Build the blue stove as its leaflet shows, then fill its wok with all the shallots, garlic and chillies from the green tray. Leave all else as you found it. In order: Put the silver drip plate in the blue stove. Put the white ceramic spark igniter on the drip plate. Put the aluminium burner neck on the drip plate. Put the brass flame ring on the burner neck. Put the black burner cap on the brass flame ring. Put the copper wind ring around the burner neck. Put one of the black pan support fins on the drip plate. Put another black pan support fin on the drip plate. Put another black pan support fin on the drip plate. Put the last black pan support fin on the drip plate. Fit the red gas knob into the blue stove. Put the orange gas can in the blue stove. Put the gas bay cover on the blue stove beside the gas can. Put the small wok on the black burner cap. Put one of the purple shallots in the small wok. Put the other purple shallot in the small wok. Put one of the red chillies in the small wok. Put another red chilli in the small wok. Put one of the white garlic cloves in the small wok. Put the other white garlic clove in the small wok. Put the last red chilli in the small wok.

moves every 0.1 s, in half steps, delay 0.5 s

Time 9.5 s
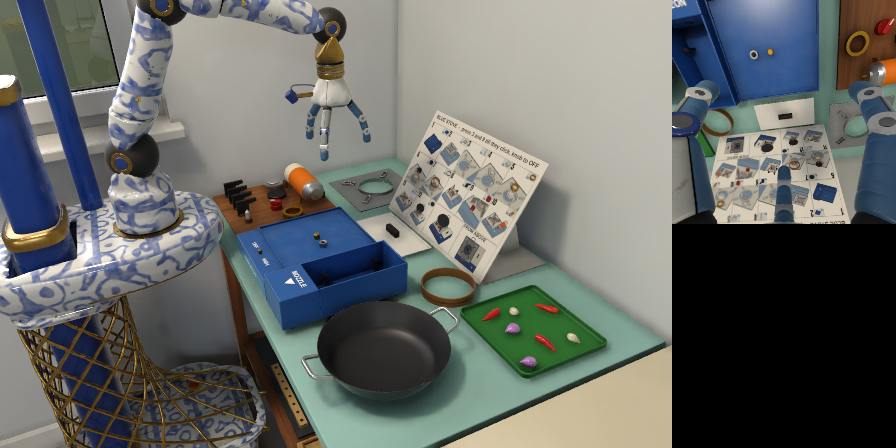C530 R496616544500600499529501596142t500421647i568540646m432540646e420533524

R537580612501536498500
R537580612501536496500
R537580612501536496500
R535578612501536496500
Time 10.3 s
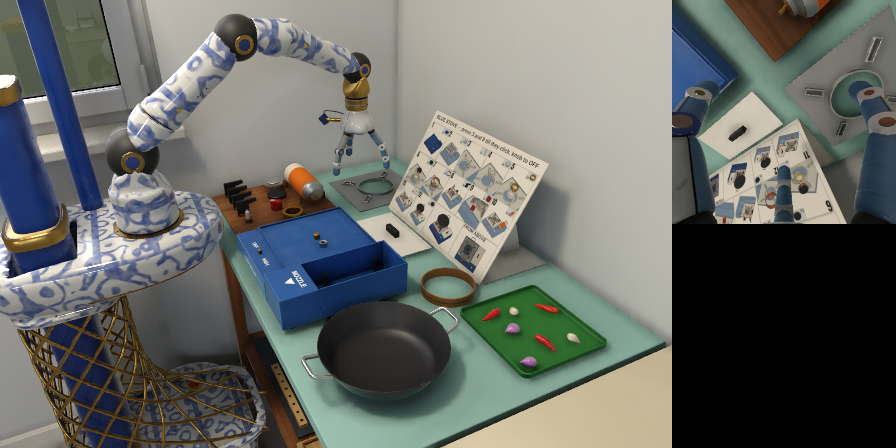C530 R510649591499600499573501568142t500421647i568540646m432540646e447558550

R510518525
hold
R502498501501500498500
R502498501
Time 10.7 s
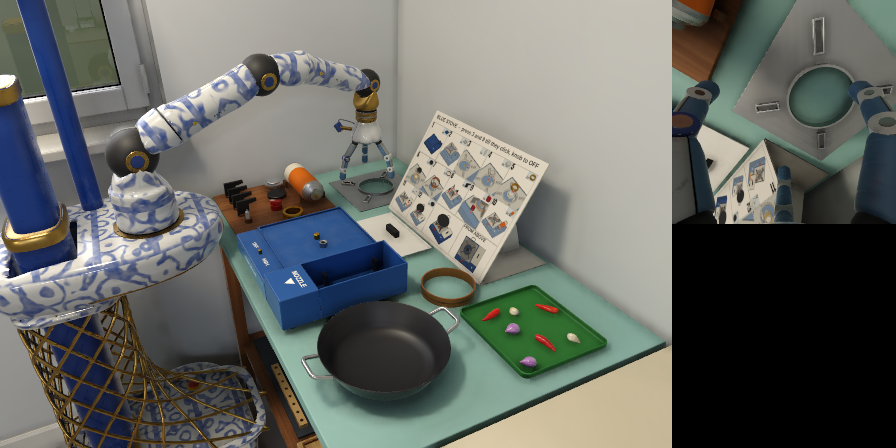C530 R517664613498600500588502548142t500421647i568540646m432540646e454584567

hold
hold
hold
hold
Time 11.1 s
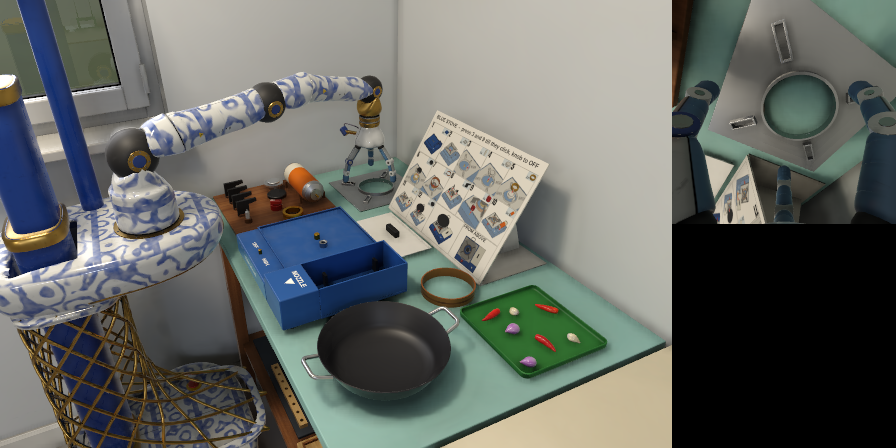C530 R519670620500600500591500541142t500421647i568540646m432540646e454598572

hold
hold
hold
R502516501
R501532503501500498500
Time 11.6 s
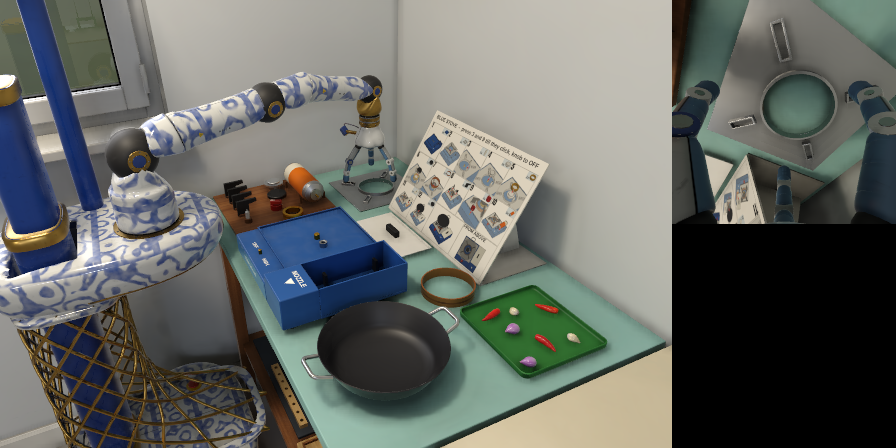C530 R519669620500600500591500541142t500421647i568540646m432540646e454599572

R502546505
R500546506503502499500t500504500i497498500m503498500
R501542504t500506500i495497500m505497500
R502530501501500498500
R502516501t500503500i496497500m504497500
Rt500503500i496497500m504497500
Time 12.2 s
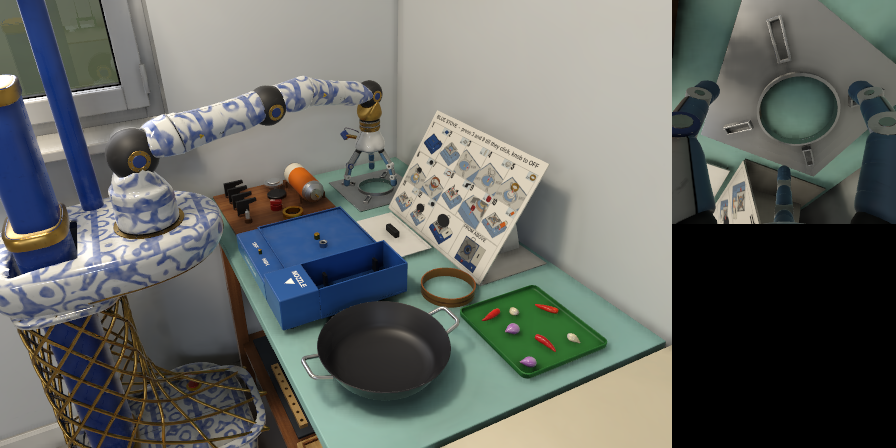C530 R520674620501600500591499541142t500421647i568540646m432540646e454601573

Ri496497500m504497500
Rt500504500i495498500m505498500
Rt500505500i500501500m505497500
Rt500506501m506497501
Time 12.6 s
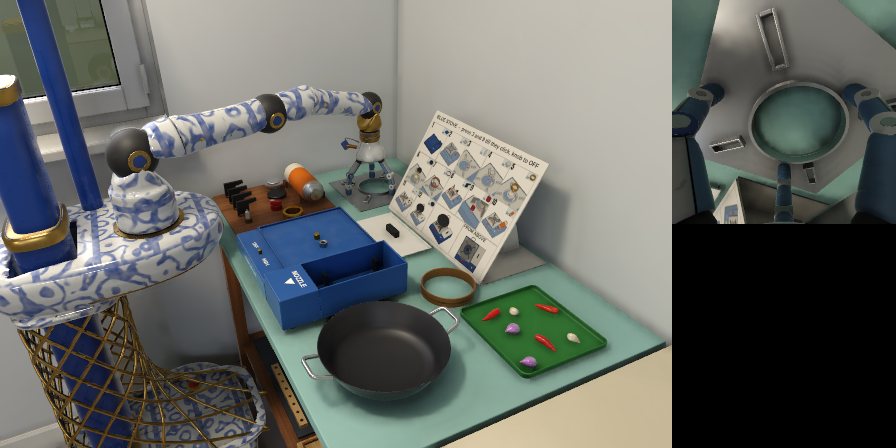C530 R520681621501600501591499541131t500426646i563537647m437537647e454606573

Rt500506501m506497501
Rt500506501m506497501
Rt500506501m501499501
Rt500506501
hold
Ri499499500
R502506501
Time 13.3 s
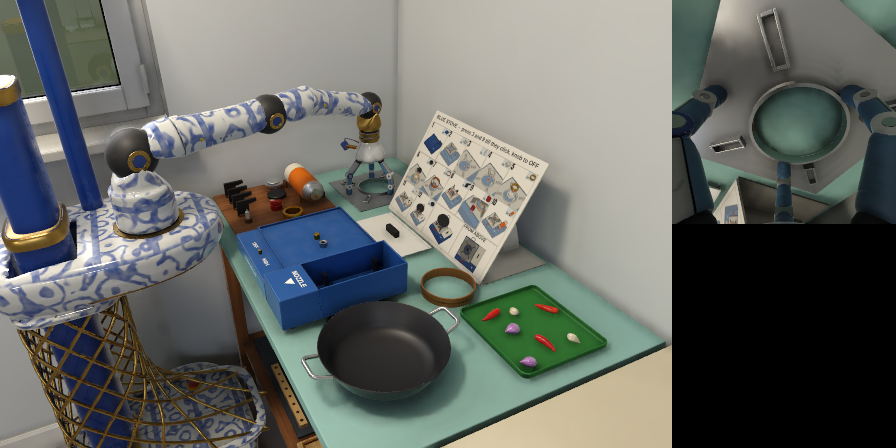C530 R520681621501600500591499541123t500429646i561536646m442533646e454606573

Rt500505500
Rm501500500
Rt500505501i493496501m506496501
Rt500509502i486492502m513493501
Rt500514502i481489502m519489501
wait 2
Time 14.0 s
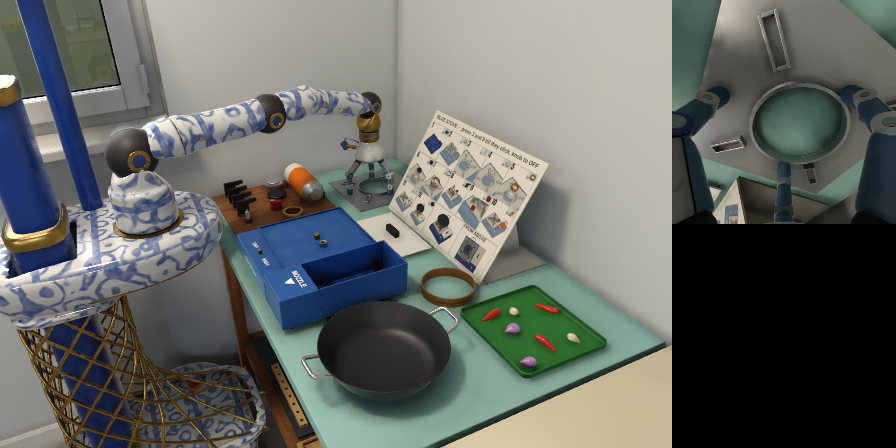C530 R520681621501600500591499541121t500433646i561535646m442534647e454606573

hold
hold
hold
hold
hold
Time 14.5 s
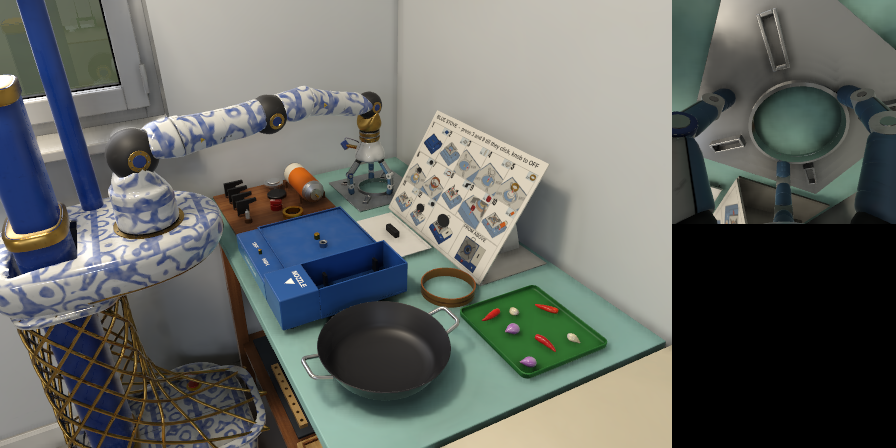C530 R520681621501600500591499541114t500438647i559533647m443532647e454607573

R498504499500500500500
R495502496
R489500494500502500500
R482500492
R478500490
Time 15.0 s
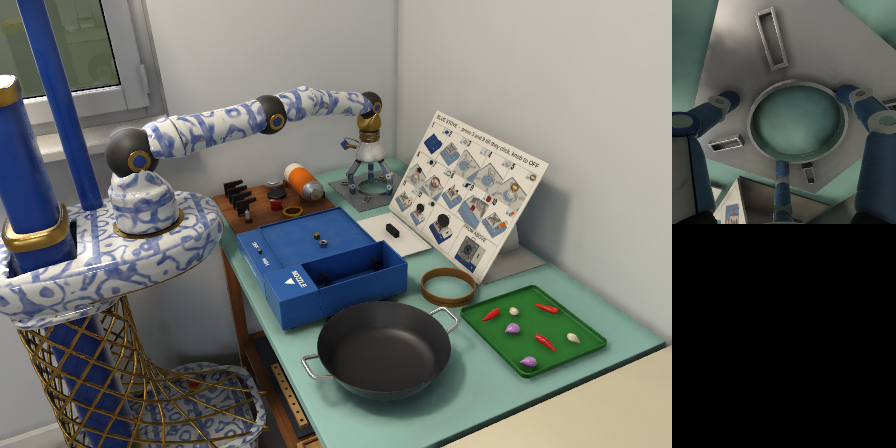C530 R520681621501600500591499541111t500441647i559531647m443530647e454607573

R480500491t500501500m517494501
R487500494t500497500i487496501m512497501
Rt500490500i495501501m503502501
Rt500486499i501504500m497505500
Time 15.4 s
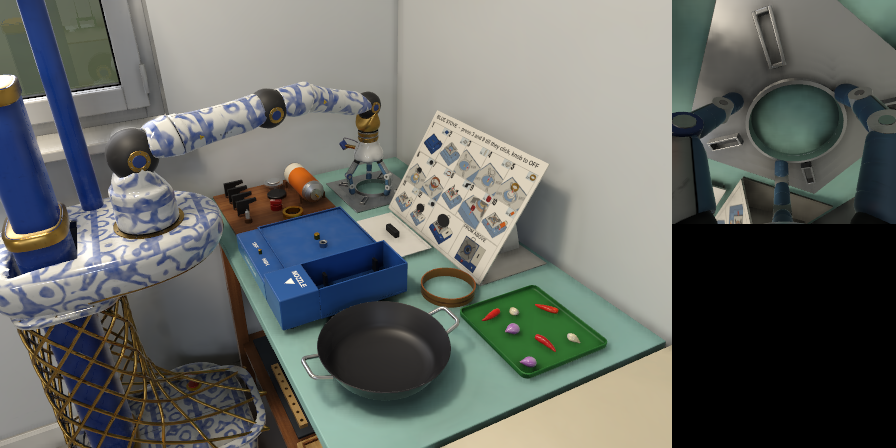C530 R518681620500600500592500540107t500445648i559530647m443528647e454602573

Rt500489499i501505500m497506500
Rt500494499i501505499m497506499
Ri500504499m499504499
Rm500502500
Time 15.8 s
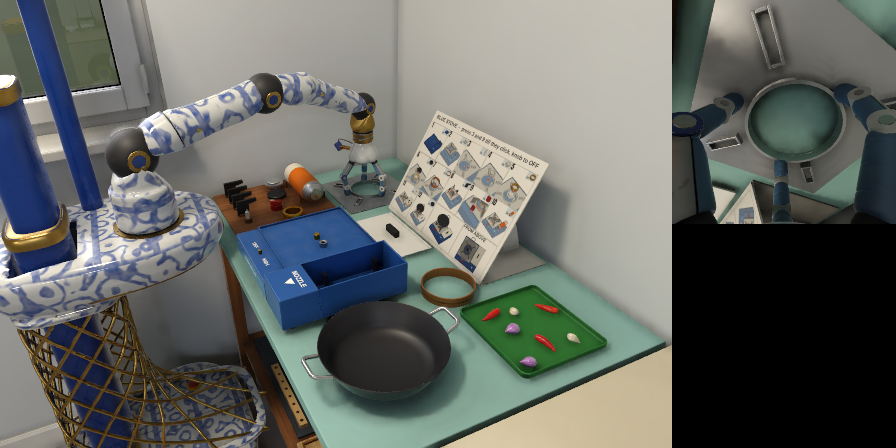C530 R514681619500600500592500540108t500444648i559529647m443528647e453593571

Ri499500500m501500500
R502498501i500499500m500499500
R504498501
R509498505
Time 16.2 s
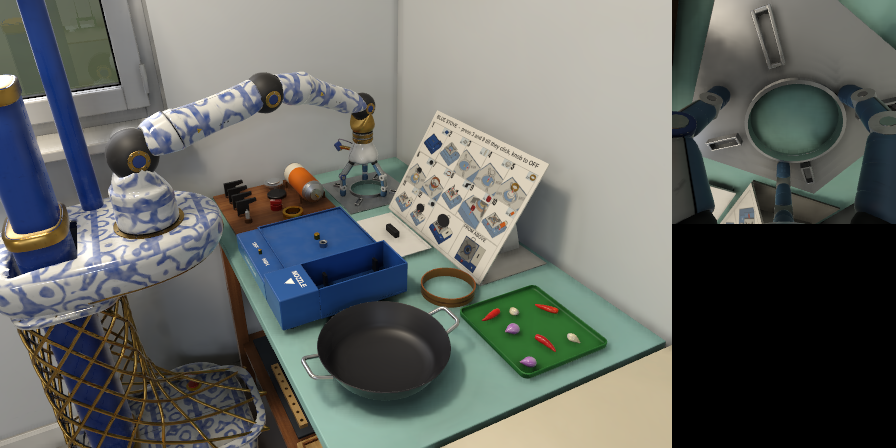C530 R515681619500600500592500540124t500431647i561535646m439535647e453592571

R513500506
R516502508
R516504508t500503500i497498500m503499500
R511506506t500505500i495497500m505497500
R503506503i495497500
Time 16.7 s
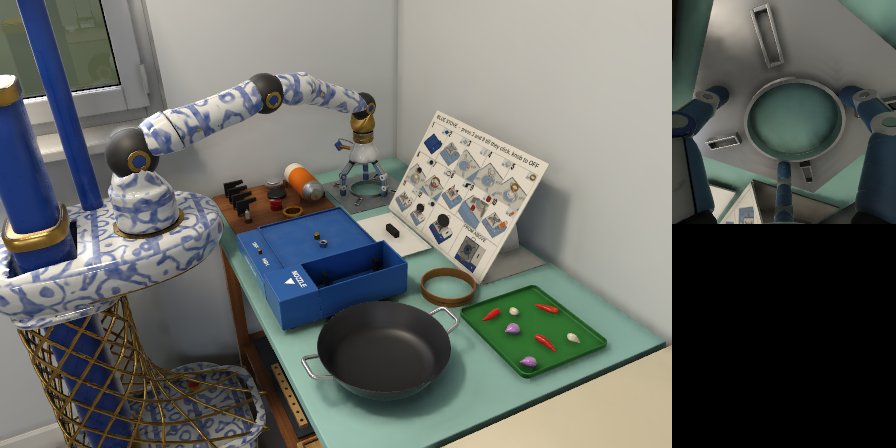C530 R515681619500600500592500540124t500430647i561535646m440535647e453593571

R500506500t500503500i494497500m505497500
Rt500498500i493497500m506497500
Ri493497501m506497501
Ri493497501m507497501
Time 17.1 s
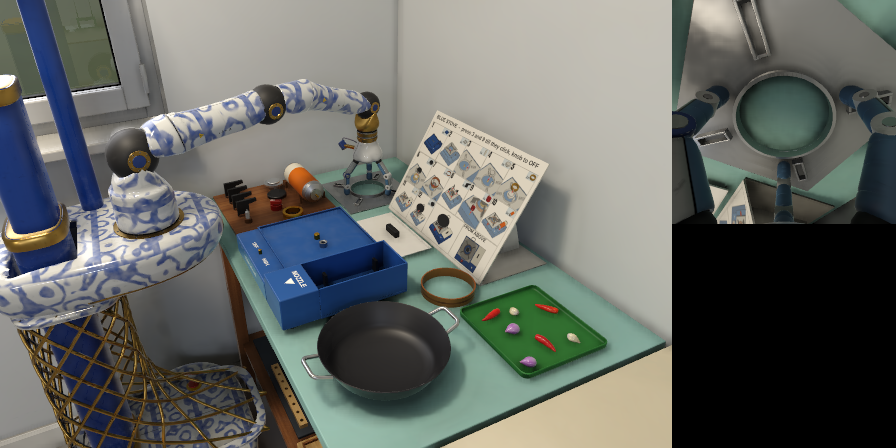C530 R518681620500600500592500540122t500431647i560535646m440534646e454601573

Ri493497501m507497501
hold
Ri494498500
Ri494498500m506497500
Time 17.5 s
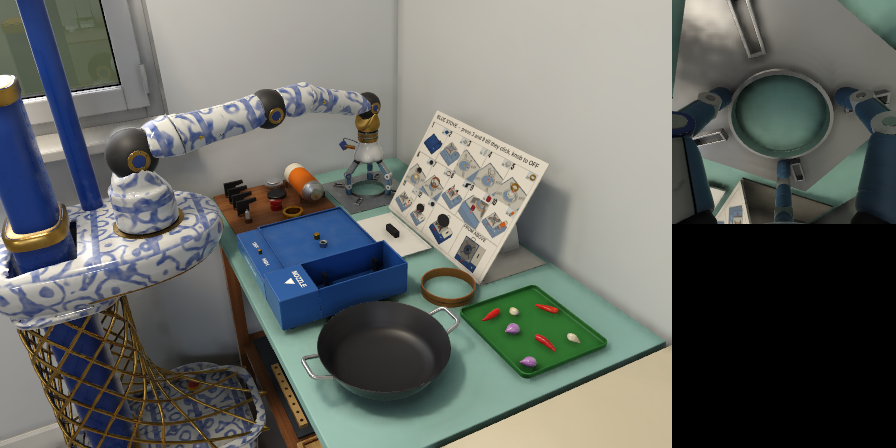C530 R519681621501600500592499540115t500433646i555531645m444532646e454603573

Ri498500500
Ri499500501
Rm506497501
Rm506497501
Rm502499501
Rt500510501i492496501m508496501
Rt500515501i485493500m514492500
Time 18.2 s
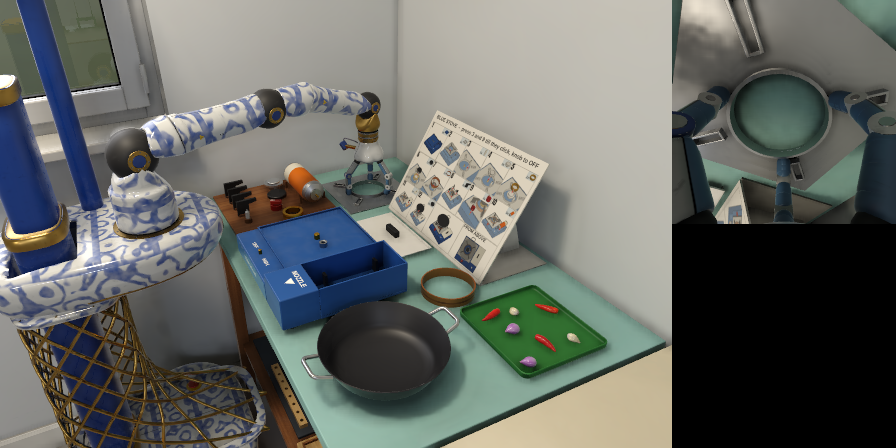C530 R519681621501600500592499540108t500431646i551529646m449529646e454603573

Rt500518501i480489499m520489499
hold
hold
Ri482490499
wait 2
R496484499
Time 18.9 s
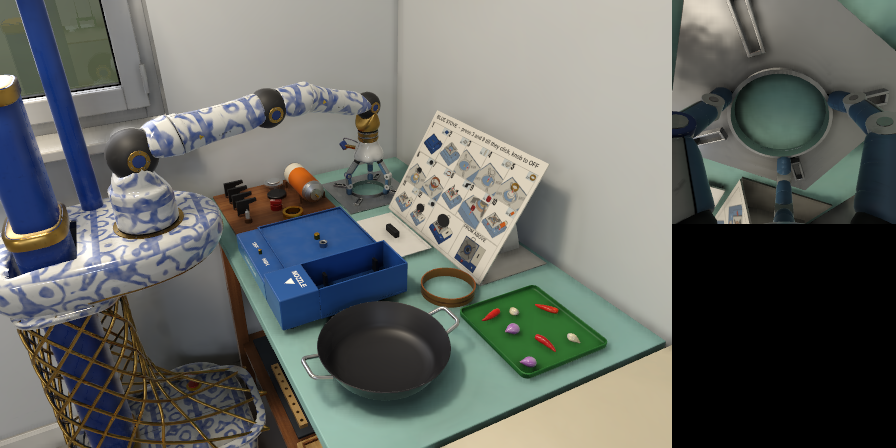C530 R519681621501600500592499540104t500434647i550529646m451528646e454602573

R494458498
R485422495
R469398487
R447390475
R428398464
R406426446e446356443
R395456432
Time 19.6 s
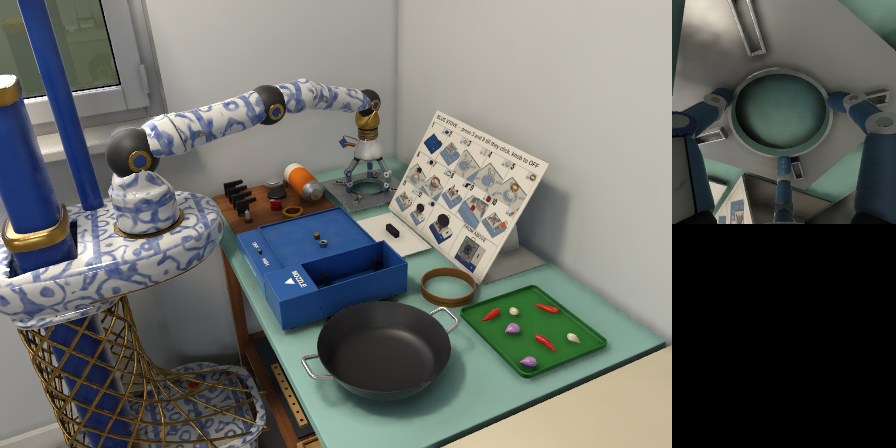C530 R518678621500600500592500540104t500435647i550529646m451528647e454599573

R395478417
R406488404
R429494387
R455498374
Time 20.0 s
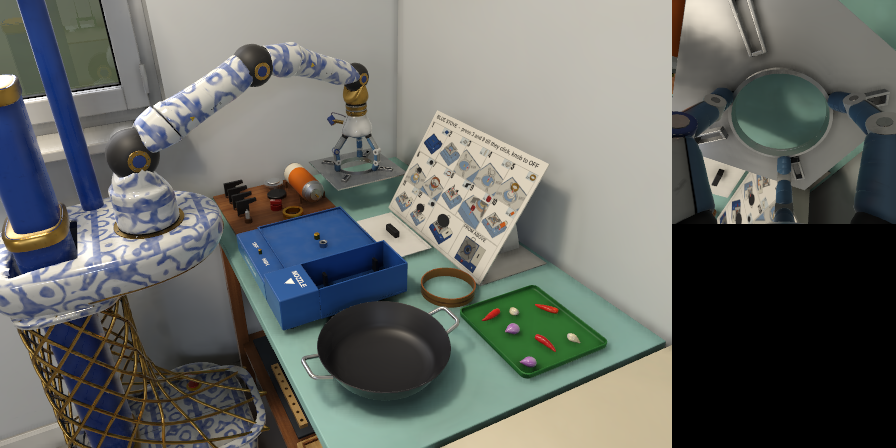C530 R508657616501600500592499540104t500435647i550529646m451528647e447571567

R478500368
R489502367
R492502364t500516500i482488499m519491498
R495502363
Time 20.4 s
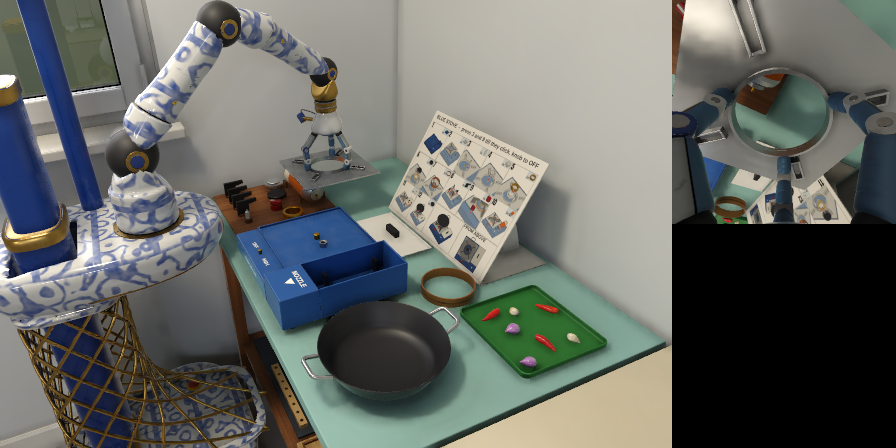C530 R488652601502600501592498540104t500435647i550529646m451528647e434547554

R498506366
R501512369
R505520383
R509524401
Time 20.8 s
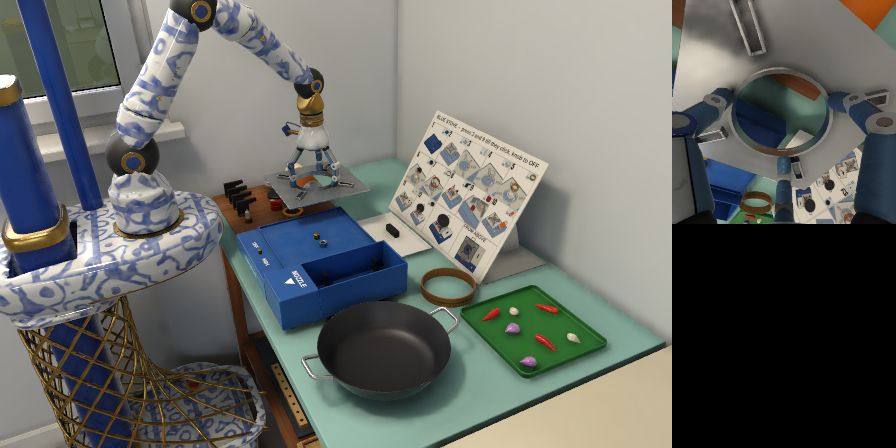C530 R481652574501600501592499540104t500435647i550529646m451528647e427538541

R510522429
R507516454
R503508478
hold
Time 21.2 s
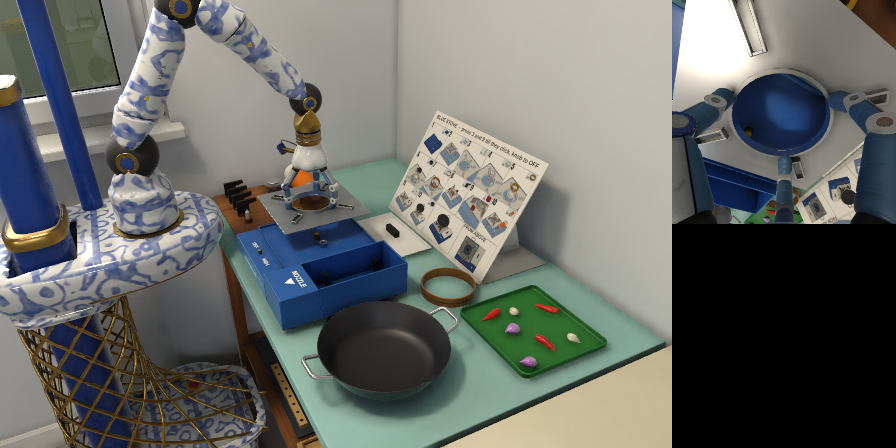C530 R480654546501600501592499540104t500435647i551529646m452529647e423535530

hold
hold
hold
R510510497499500497500
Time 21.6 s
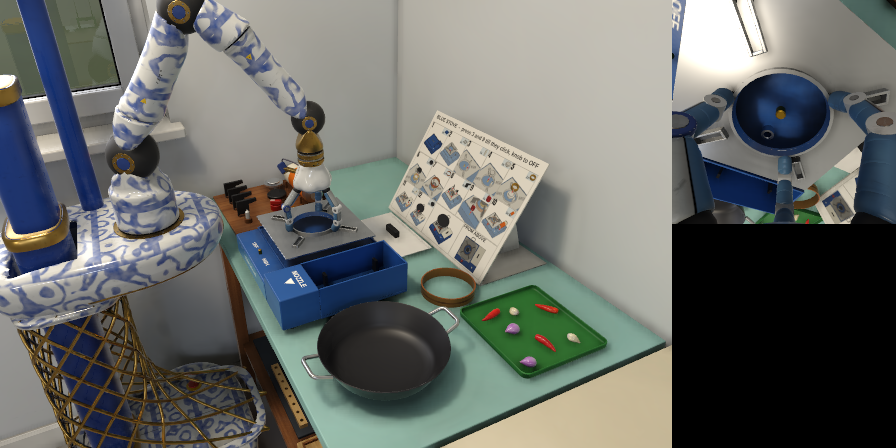C530 R482659530500600500591500540104t500435647i551529647m452529647e427536524

R517520495499500496500
R511522498499500496500
R504516499499502496500
R499510502
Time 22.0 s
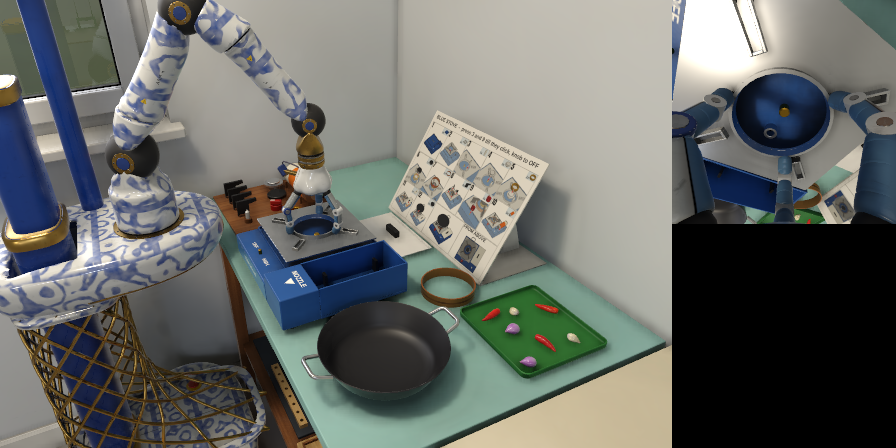C530 R482659529500600500592500540104t500435647i551529647m452529647e427536524

R497506501
R495502502
R490500503
R493504502499498502500
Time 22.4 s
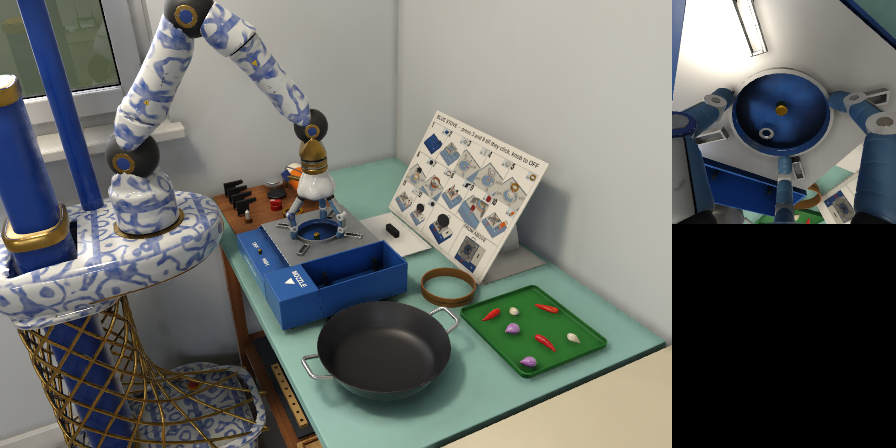C530 R484663528502600499591498540104t500435647i551529647m452529647e430538524

R498508499501498504500
R503512499502500505500
R503514499502500505500
hold
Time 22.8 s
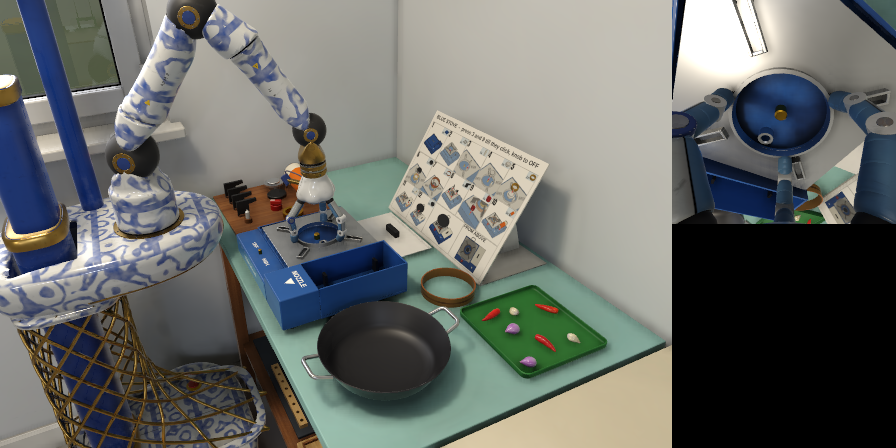C530 R484664529504600499592497540104t500435647i551529646m452529647e431539524

R500514500i481489499m517489499
hold
hold
R500502500499500502500
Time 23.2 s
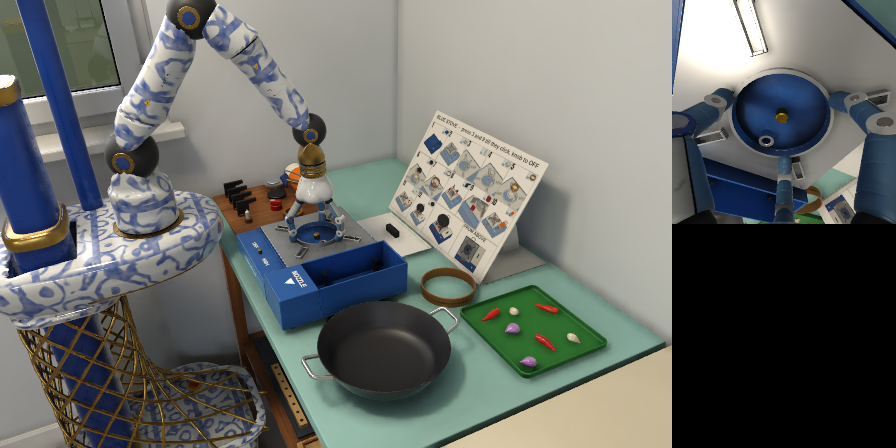C530 R484665529502600500592498540104t500435646i551529646m452529646e431539523

R500490500498500499500
R500488500499500496500
R501490498499500496500
R501498498
R502502501
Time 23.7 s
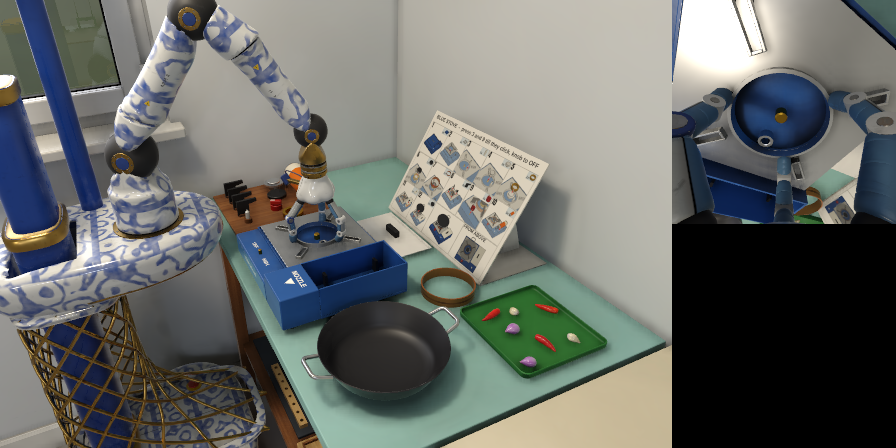C530 R484665529501600501592498540104t500435646i551529646m452528646e431539523

R495502502
R490500503
R493502502
R500506500501500504500
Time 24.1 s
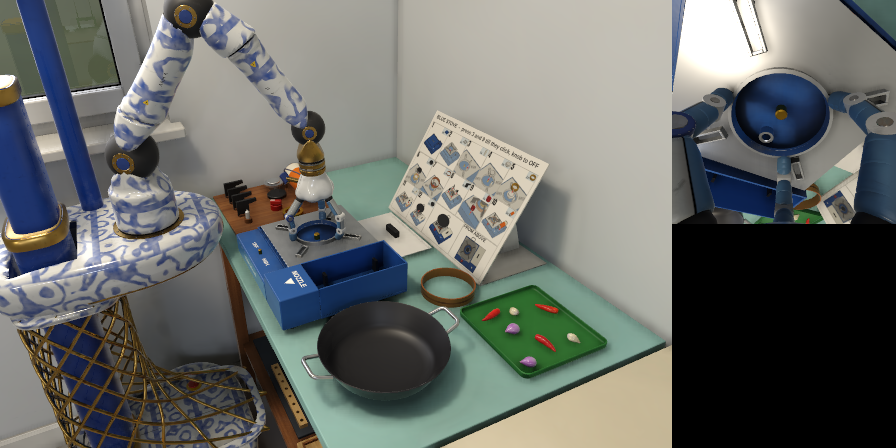C530 R484663529504600500591497540104t500435646i550529646m452528646e430538524

R503508499502500505500
R504508499502500505500
hold
hold
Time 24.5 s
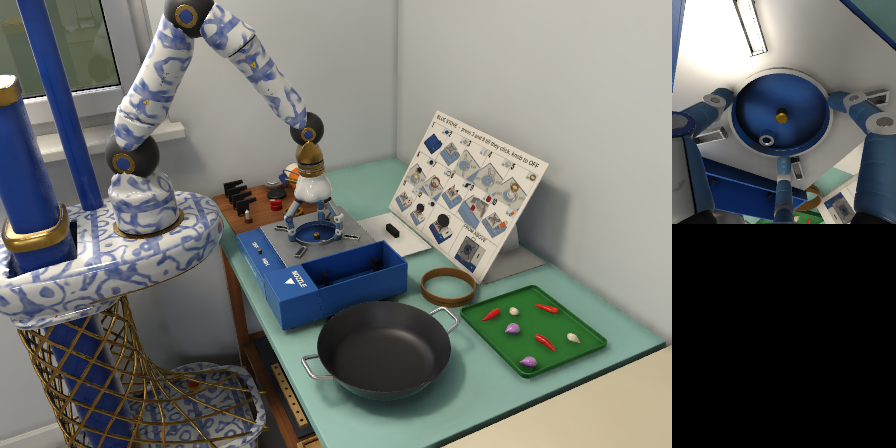C530 R483664529504600500591497540104t500435646i550529646m452528646e430538524

hold
R501500498t500512501i486491500m513493500
Rt500504500i495497500m504497500
R500502500t500499500i501500500m499500500
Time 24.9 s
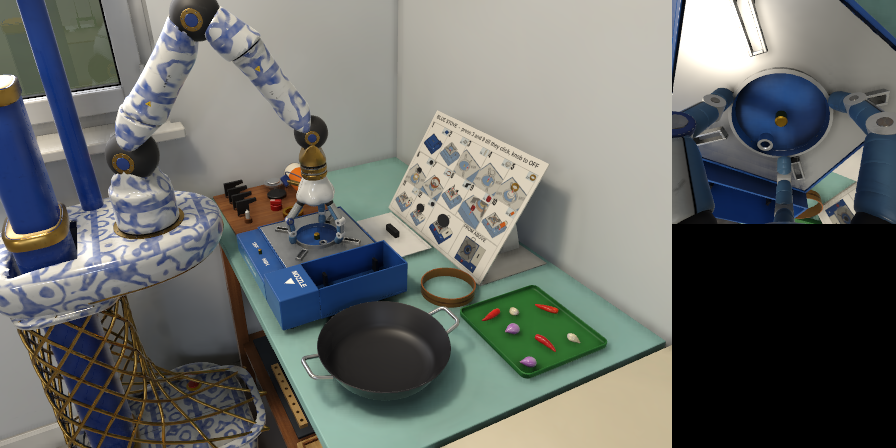C530 R483666529500600501591499541104t500435646i550529646m452528646e432540523

R500502500t500499500i501501500m499500500
Rt500499500i501501500m498501500
Rt500498500i502501500m498501500
Rt500495500i505503500m493504500
Rt500497500i505503500m490506500
Rt500501500i505503500m489506500
Ri504503500m492505500
R500500500t500503501i503503500m495503500
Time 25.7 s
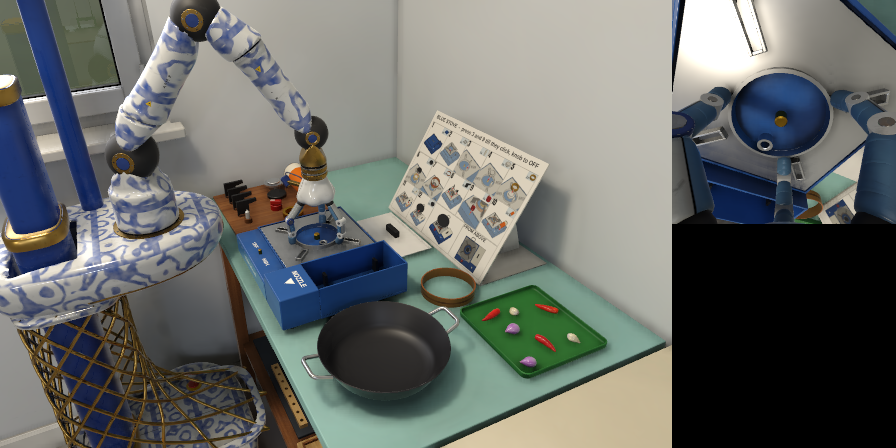C530 R484666529501600501591499541108t500432646i553531646m450529646e432540523

Ri503503500m498501500
Rt500501500m502499500
Rt500502500i499501500m502499501
Rt500507501i491496501m509495502
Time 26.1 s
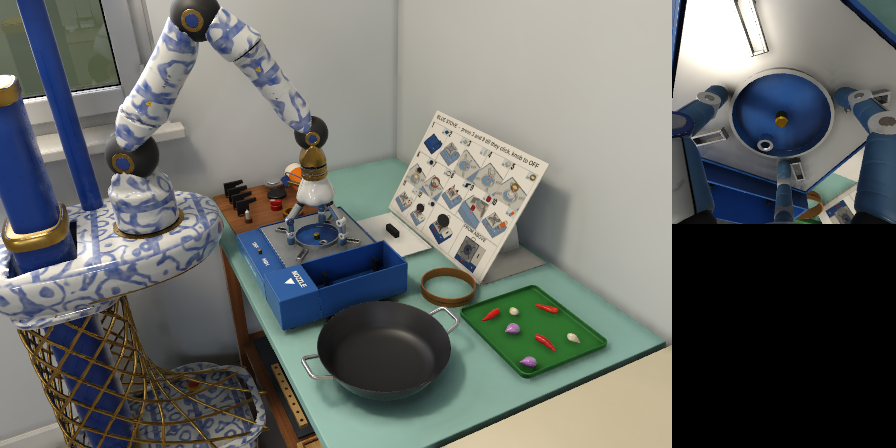C530 R483666529500600501591499541120t500430646i557532647m440535646e432540523

Rt500512501i484491501m515491503
R500496500t500514501i482490501m518489502
R496478505500502500500t500513500
R487460513500504500500t500509500i492495500m504498500
R466466531502510501500t500506500i497496500m496502499
R445486549501514503500t500505499i498498499m501499499
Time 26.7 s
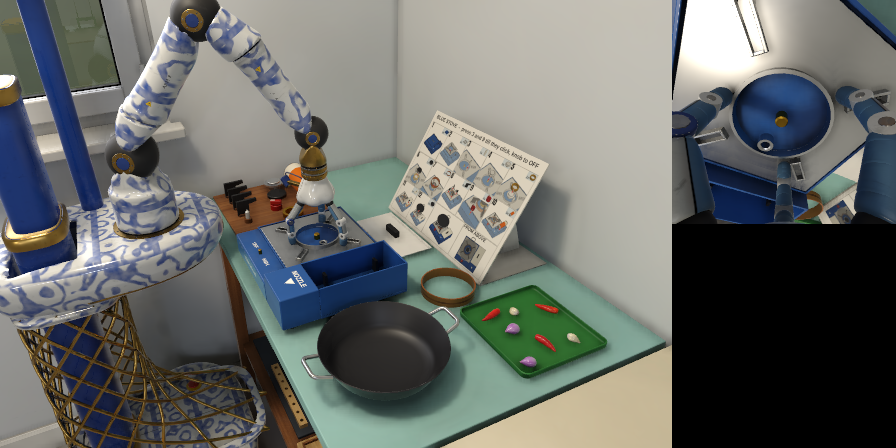C530 R483666529501600501591499541113t500435647i553530648m442534648e432540523

R438498557499516502500t500506499i496498499m505497499
R435498558499516502500t500499500i497499499m500500499
R436498556499518502500t500502500i494497499m503499499
R438500557500518500500t500507500i490495500m506496499
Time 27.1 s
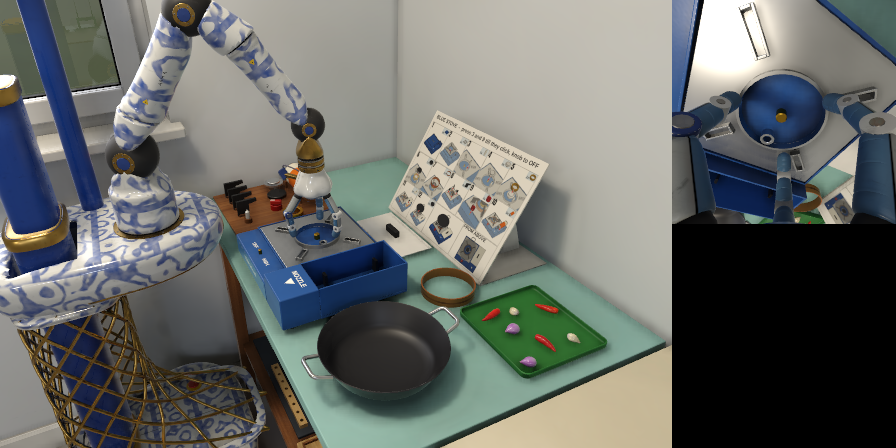C530 R481661531501600501592498539093t500444647i545526648m452528649e428537524

R435500558502516501500t500511500i489494500m509495500
R435500558501516503500t500512500i490494500m510494500
R436502556499516502500t500512500i489494500m510494500
R436506556499516502500t500512500i489494500m511494500
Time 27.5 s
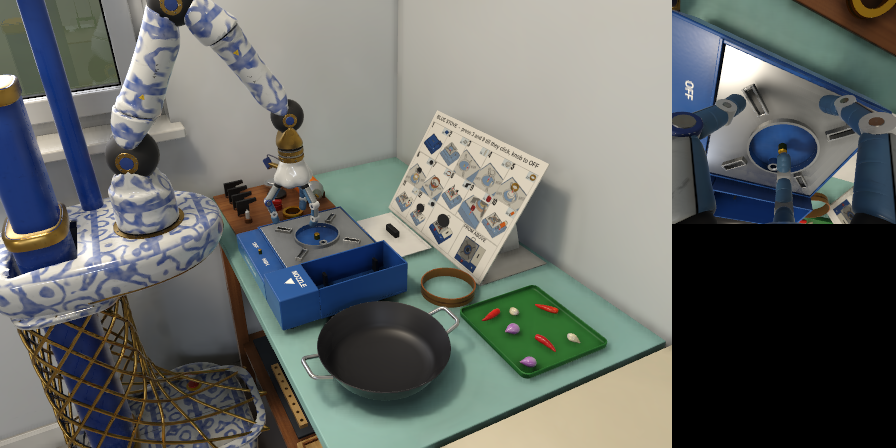C530 R469660543501600500596499528089t500446647i543524647m452527647e421533529

R438512557502516501500t500513500i490494500m511494500
R439518555502516501500t500513500i495497500m511494500
R439524553502516501500t500506500i496498500m511494500
R442526552499516502500t500505500m505497500
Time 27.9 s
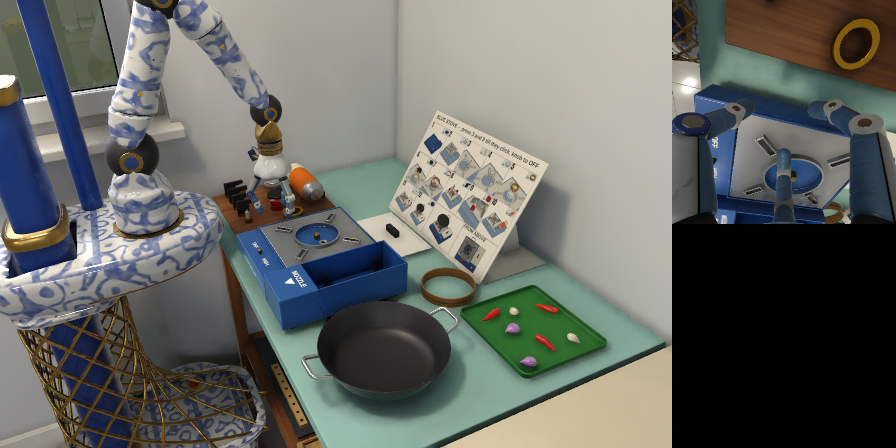C530 R455660555501600500599499515064t500459647i531518647m462522647e413531534

R451524544499514502500t500502499i498499499m502499499
R460520535502510501500t500507498i493495497m506496497
R476512519502506501500t500501500i500499500m502499500
Ri501501501
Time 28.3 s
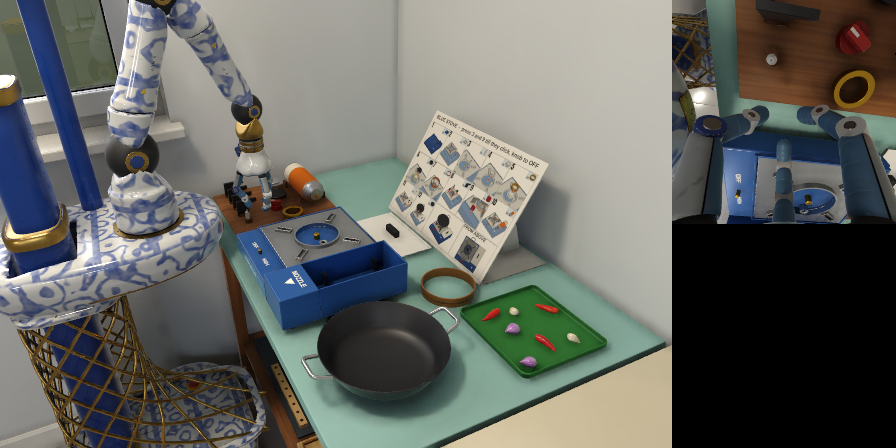C530 R442663567501600500600499504036t500475647i521512647m475515647e409530540

Ri503502501
hold
R500502500t500499500
R502516501
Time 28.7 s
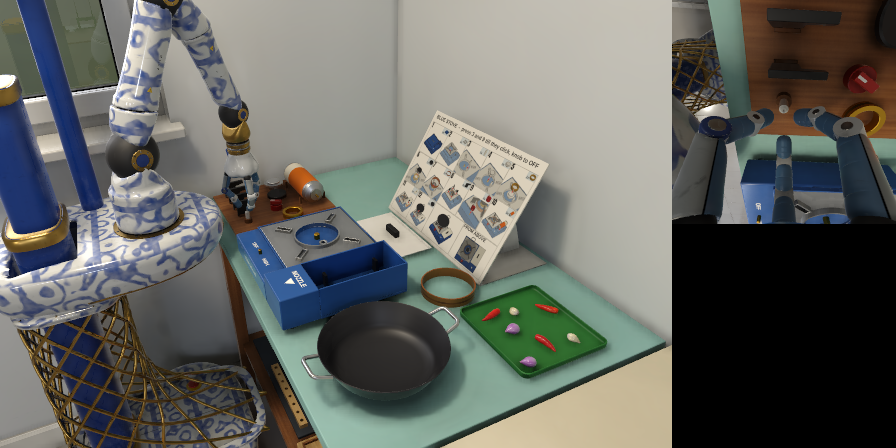C530 R433668575501600500600499495024t500480646i516509645m481511645e409532548

R503530503t500503500i498499500m503498500
R503534503t500505500i496498500m505497500
R501530503t500505500
R500518500t500505500i496498500m505497500
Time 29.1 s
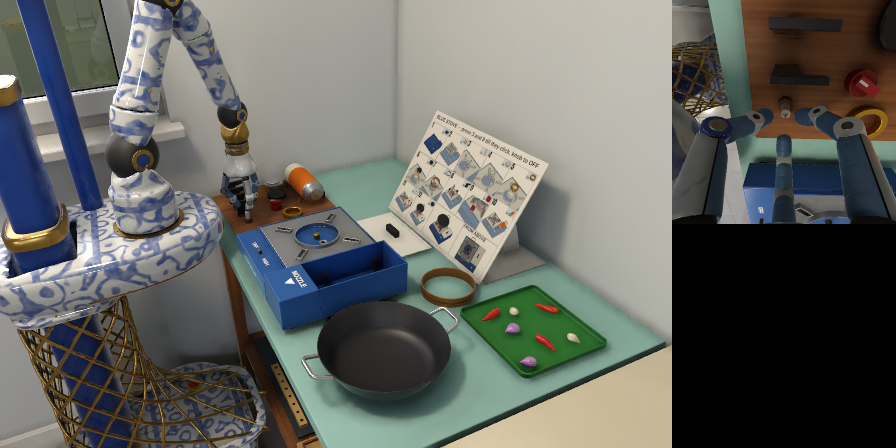C530 R432668576500600500600500494028t500479647i519511646m481511647e409532548

Rt500505500i496498500m505497500
Rt500505500i496498500m505497500
Rt500505500i496497500m505497500
Rt500505500i496497500m505497500
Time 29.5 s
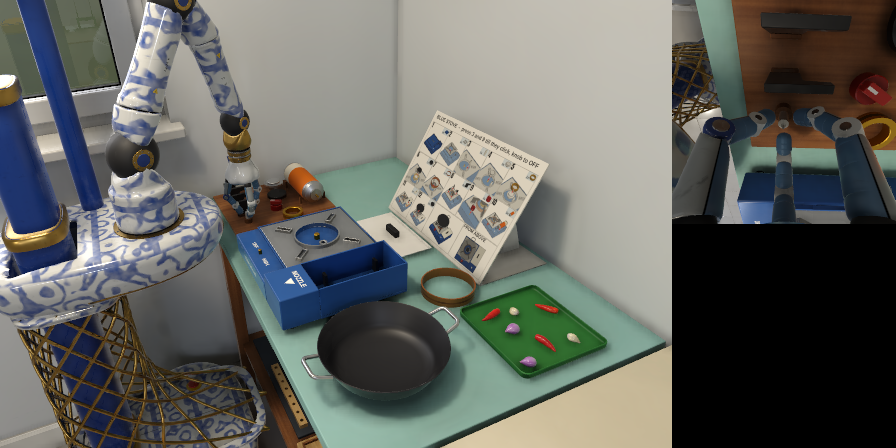C530 R433674576500600500600500494022t500482647i517510646m484509647e413535553

Rt500501499i499499499m503498498
Rt500510494i488493492m513492491
Rt500519488i477487483m523486482
R500496500t500524484i471484477m529483476
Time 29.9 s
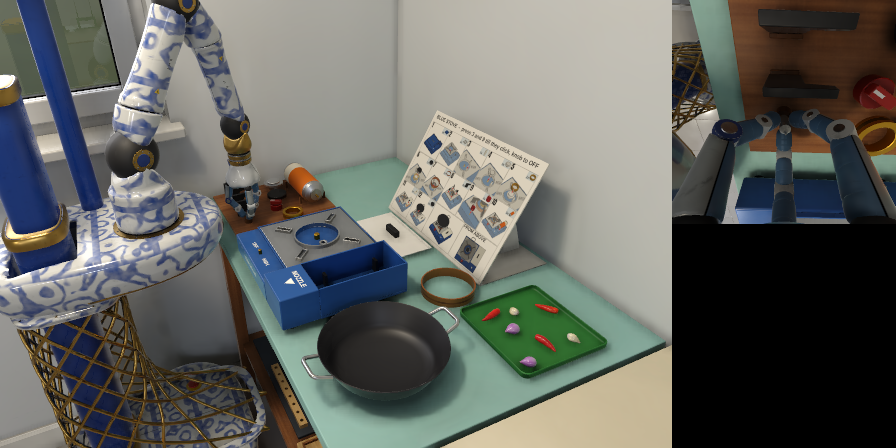C530 R433676576500600500600500494011t500488647i512507647m489506647e415536555

R503478499500498500500t500523485m528484477
R507458492502496501500i472484478
R526444473502488501500t500522486
R549440451500478500500
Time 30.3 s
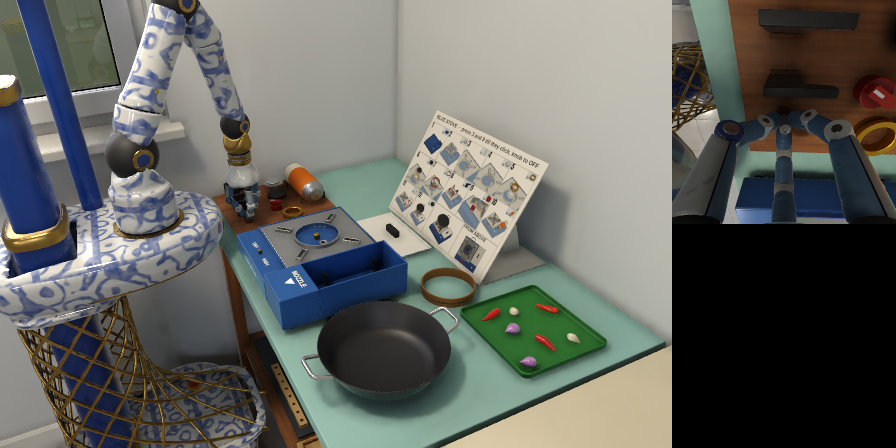C530 R433676576500600500600500494007t500489646i511506646m491505646e415536555

R568438432500468500500
R576440422500464500500
R583452414498462499500
R588468410498462499500
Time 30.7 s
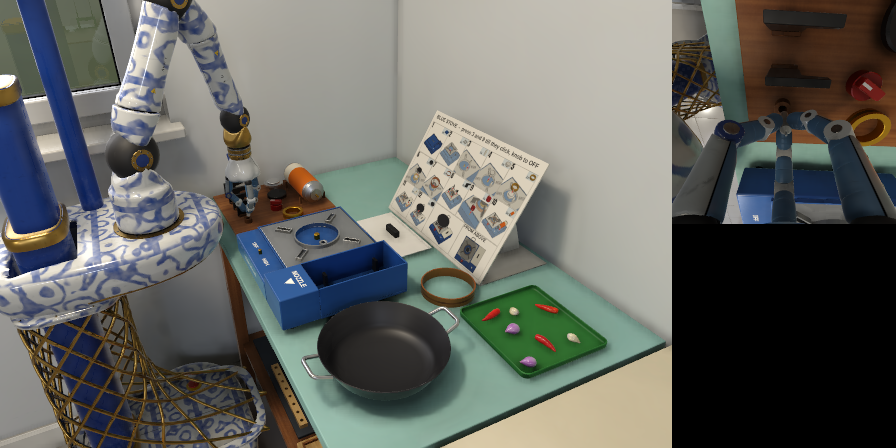C530 R434670575500600501600500497005t500490646i510506646m491505646e412534550

R592486407498462499500
R592498405498462499500
R592506405498462499500
R592510407498464499500
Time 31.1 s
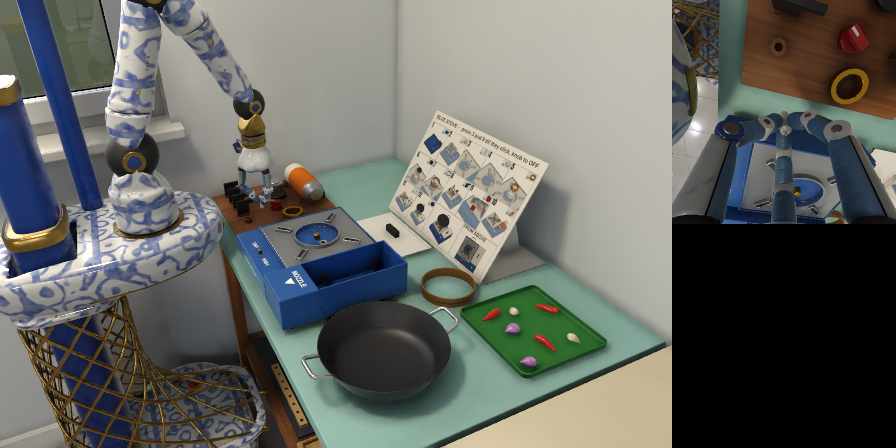C530 R448657561500600502598500519005t500490646i510506646m491505646e407529536

R586514411498466499500
R579516419499468497500
R559514440499476497500
R539512461499484497500
